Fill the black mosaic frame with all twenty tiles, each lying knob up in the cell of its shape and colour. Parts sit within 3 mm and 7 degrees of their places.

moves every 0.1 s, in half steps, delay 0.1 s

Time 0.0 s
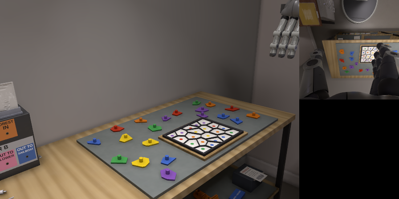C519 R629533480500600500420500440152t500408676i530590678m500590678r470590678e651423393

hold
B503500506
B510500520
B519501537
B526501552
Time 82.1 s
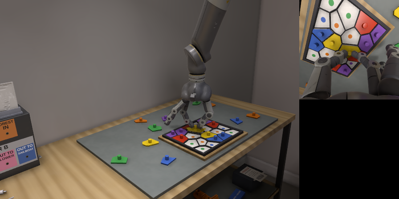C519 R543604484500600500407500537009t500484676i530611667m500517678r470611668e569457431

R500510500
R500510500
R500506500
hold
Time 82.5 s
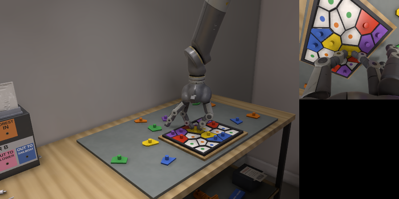C519 R543607484500600500407500536009t500484676i530611667m500517678r470611668e568458432

hold
Rt500502499m500496498
R500502500t500501500m500499500
Rt500499500m500501500
Rt500498500m500502500
Rt500496500m500503500
R500498500t500495500m500504500
R497486500t500495500m500503500
R493474503t500495500i500504497m500501500r500504497
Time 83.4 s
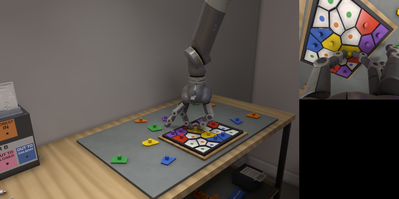C519 R543606484500600500407500536017t500480676i530611667m500520678r470611668e569457431

R475470510500496500500t500498500i500509494r500509494
R454474519500490500500t500499500i500510493r500511492
R430480528500486500500i500508494r500508493
R412486535500484500500i500505496r500505496
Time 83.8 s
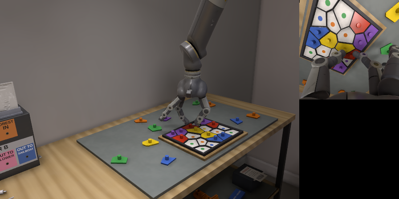C519 R535600487500600500405500531020t500477676i530620661m500521678r470621661e567458430

R402494541500482500500r500504496
R400500542500480500500i500502498r500503497
R406508540501482502500r500505496e464564519
R417514534501484502500i500501499
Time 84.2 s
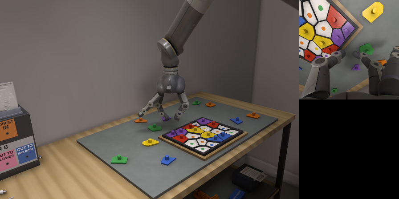C519 R517599495501600500402501519020t500477676i530624658m500521678r470621661e562467434

R436518523501488502500i500503497
R457520517501492502500
R479512509
R494504502
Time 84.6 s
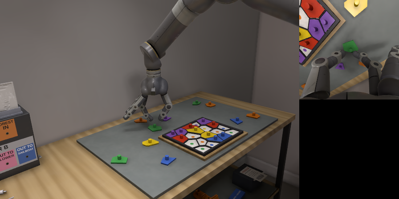C519 R501603501501600500400501509020t500477676i530622659m500521678r470623658e555481438

hold
hold
R501512502i500504496
R501526502
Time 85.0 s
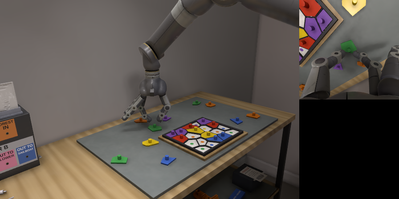C519 R501603501500600500400500509020t500477676i530622659m500521678r470623658e555482438

R501528502
R500522500t500504500i500503498m500495500r500501499
R502514499t500505500
R502506499t500505500m500494500
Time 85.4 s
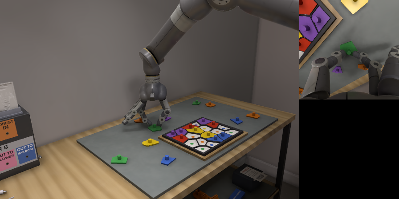C519 R501609501500600500400500509019t500478676i530623659m500520678r470623658e555484439

R500502500t500505500m500494500r500502498
Rt500505500m500494500
Rt500502499i500499501m500496498r500502498
Rt500503498i500494505m500495497r500499501
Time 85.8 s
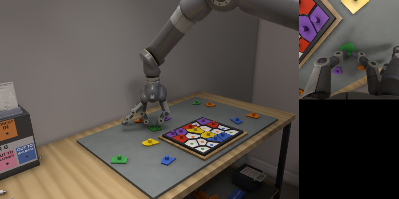C519 R501609501500600500400500509009t500482677i530624657m500515679r470622659e554485439

Ri500493506r500497502
Ri500492506m500496498r500497503
Rt500502499i500492506r500497502
Rr500495504
